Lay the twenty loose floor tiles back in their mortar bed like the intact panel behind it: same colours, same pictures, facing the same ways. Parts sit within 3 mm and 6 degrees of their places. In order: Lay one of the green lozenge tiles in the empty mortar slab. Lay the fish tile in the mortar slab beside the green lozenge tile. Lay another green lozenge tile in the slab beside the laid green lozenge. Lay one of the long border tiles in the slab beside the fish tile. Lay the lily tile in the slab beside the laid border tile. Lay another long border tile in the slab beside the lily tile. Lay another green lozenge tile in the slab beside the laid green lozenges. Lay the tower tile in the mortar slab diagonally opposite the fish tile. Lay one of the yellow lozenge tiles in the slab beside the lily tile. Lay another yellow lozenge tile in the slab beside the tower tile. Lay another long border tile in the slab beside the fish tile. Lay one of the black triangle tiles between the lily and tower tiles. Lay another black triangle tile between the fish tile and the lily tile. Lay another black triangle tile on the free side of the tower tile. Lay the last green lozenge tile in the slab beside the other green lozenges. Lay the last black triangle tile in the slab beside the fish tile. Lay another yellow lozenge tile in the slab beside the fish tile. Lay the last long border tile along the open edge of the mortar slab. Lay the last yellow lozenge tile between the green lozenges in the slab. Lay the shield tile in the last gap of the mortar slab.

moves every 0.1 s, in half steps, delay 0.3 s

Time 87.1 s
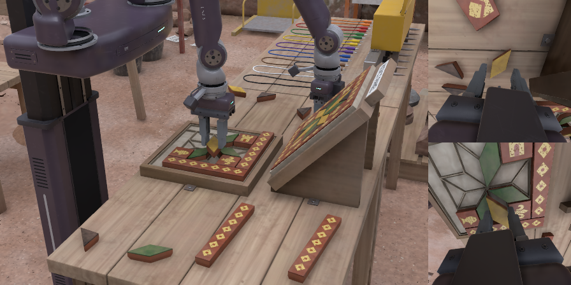C527 R491663564499600500592501461033e476538563 L567668602501600500447500415050e525556617

R498514499 L498514499500500500500
R498506499 L498508499
R497502501500500500510 L498502499500500500460
R497500501500500500506 L497498501500500500460
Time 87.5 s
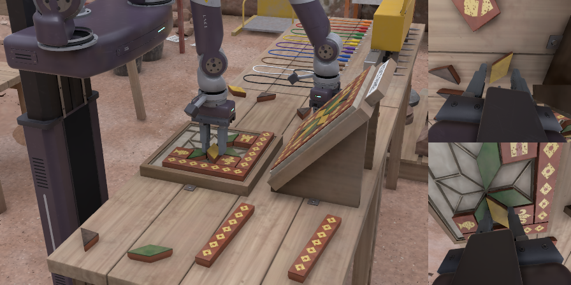C527 R491668564499600500592501461033e478542563 L567674602501600500447500415050e526561617

L497498501500500500461
hold
R498496499 L498496499
R498486499 L498484499
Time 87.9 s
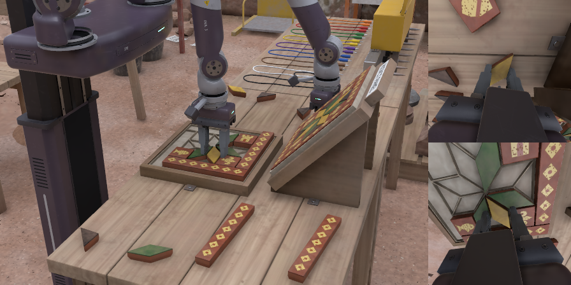C527 R491669564499600500592501461039e478543563 L567675602500600500447500415033e526563617

R497474497 L498470499
R498474484 L498458499
R498484467500502500508 L494454500500498500500
R500492442 L481454503500490500500
